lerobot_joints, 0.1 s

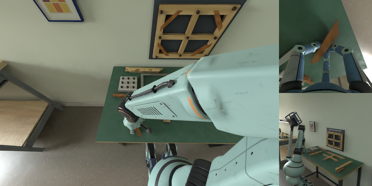R joints -50 3 135 -14 36 -53, 190 242 18, 0 0 -100, -41 91 0, 14, tips 0 -23 147, 7 9 143, -8 9 143. Torso joints 183. Base. Camera 49 211 560, 55 1 -83, 1 -100 0
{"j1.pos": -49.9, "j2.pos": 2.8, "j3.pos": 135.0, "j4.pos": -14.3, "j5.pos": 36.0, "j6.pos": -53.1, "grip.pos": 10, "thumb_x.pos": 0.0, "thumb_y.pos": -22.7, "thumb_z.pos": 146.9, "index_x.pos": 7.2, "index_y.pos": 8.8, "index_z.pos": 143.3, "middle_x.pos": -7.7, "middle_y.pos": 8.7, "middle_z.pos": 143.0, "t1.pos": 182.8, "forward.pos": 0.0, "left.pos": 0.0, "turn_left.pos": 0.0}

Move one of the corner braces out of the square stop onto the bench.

{"j1.pos": -49.9, "j2.pos": 2.7, "j3.pos": 135.0, "j4.pos": -14.3, "j5.pos": 36.0, "j6.pos": -53.1, "grip.pos": 14, "thumb_x.pos": 0.0, "thumb_y.pos": -25.7, "thumb_z.pos": 147.0, "index_x.pos": 10.2, "index_y.pos": 10.8, "index_z.pos": 144.3, "middle_x.pos": -10.7, "middle_y.pos": 10.7, "middle_z.pos": 144.0, "t1.pos": 182.8, "forward.pos": -0.1, "left.pos": -0.1, "turn_left.pos": 0.0}
